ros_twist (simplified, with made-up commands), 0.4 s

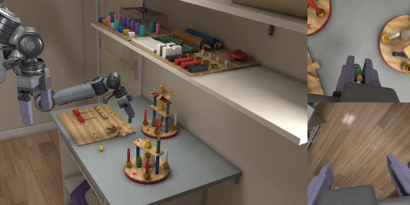R 541 -374 582, 0 0 -100, 0 -100 0, 94. L 600 405 220, 43 12 -90, 22 -97 -3, 17. Base. Camera 1068 -1207 1043, -19 89 -41, 97 23 4

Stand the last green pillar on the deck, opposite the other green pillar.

right_twist: {linear: {x: 0.000, y: 0.000, z: 0.000}, angular: {x: 0.00, y: 0.00, z: 0.00}}
right_gripper: {position: 0.094}
left_twist: {linear: {x: 0.127, y: -0.197, z: 0.025}, angular: {x: -0.02, y: 0.00, z: -0.34}}
left_gripper: {position: 0.013}
cmd_vel: {linear: {x: 0.000, y: 0.000}, angular: {z: 0.000}}
